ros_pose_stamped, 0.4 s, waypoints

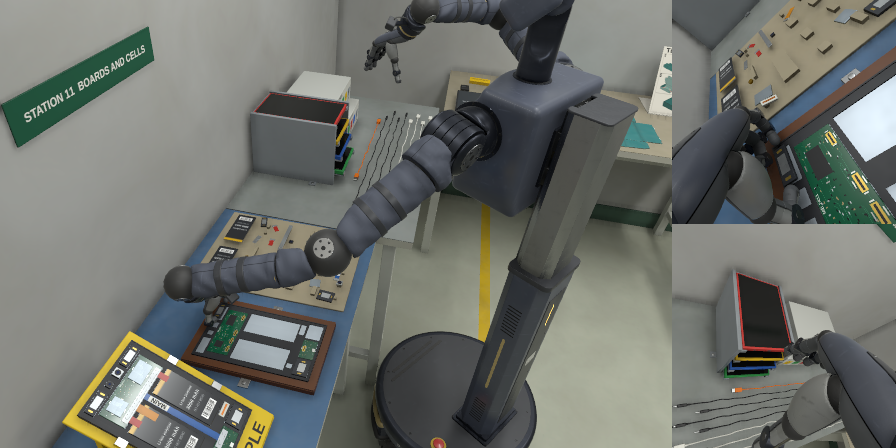R 504 -39 429, 0 0 -100, 100 0 0, 96, tips 15 -12 123, 21 106 124, 4 106 125, -13 107 122, -28 104 102. L 364 625 19, 1 -1 -100, -54 84 -2, 32, tips 15 -14 109, 16 -79 109, 6 -43 74, -10 -40 66, -22 -39 59. Base. Camera -428 1020 957, 57 -55 -61, -67 -74 5
right_pose: {position: {x: 0.5039, y: -0.0385, z: 0.4288}, orientation: {x: 0.707, y: 0.707, z: 0.000, w: 0.000}}
right_gripper: {position: 0.0960}
right_thumb: {thumb_x: 0.0149, thumb_y: -0.0120, thumb_z: 0.1231}
right_index: {index_x: 0.0211, index_y: 0.1056, index_z: 0.1242}
right_middle: {middle_x: 0.0039, middle_y: 0.1063, middle_z: 0.1253}
right_ring: {ring_x: -0.0126, ring_y: 0.1067, ring_z: 0.1216}
right_little: {little_x: -0.0282, little_y: 0.1044, little_z: 0.1022}
left_pose: {position: {x: 0.3641, y: 0.6250, z: 0.0186}, orientation: {x: -0.281, y: 0.960, z: -0.008, w: 0.001}}
left_gripper: {position: 0.0321}
left_thumb: {thumb_x: 0.0152, thumb_y: -0.0141, thumb_z: 0.1091}
left_index: {index_x: 0.0157, index_y: -0.0790, index_z: 0.1094}
left_middle: {middle_x: 0.0061, middle_y: -0.0433, middle_z: 0.0743}
left_ring: {ring_x: -0.0098, ring_y: -0.0403, ring_z: 0.0663}
left_little: {little_x: -0.0216, little_y: -0.0393, little_z: 0.0594}
base: {forward: 0.0000, left: 0.0000, turn_left: 0.000}

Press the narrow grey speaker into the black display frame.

right_pose: {position: {x: 0.5043, y: -0.0379, z: 0.4283}, orientation: {x: 0.707, y: 0.707, z: 0.000, w: 0.000}}
left_pose: {position: {x: 0.3636, y: 0.6254, z: 0.0163}, orientation: {x: -0.281, y: 0.960, z: -0.007, w: 0.000}}
left_gripper: {position: 0.0277}
left_thumb: {thumb_x: 0.0162, thumb_y: -0.0191, thumb_z: 0.1061}
left_index: {index_x: 0.0157, index_y: -0.0750, index_z: 0.1074}
left_middle: {middle_x: 0.0061, middle_y: -0.0433, middle_z: 0.0750}
left_ring: {ring_x: -0.0098, ring_y: -0.0404, ring_z: 0.0664}
left_little: {little_x: -0.0215, little_y: -0.0394, little_z: 0.0593}
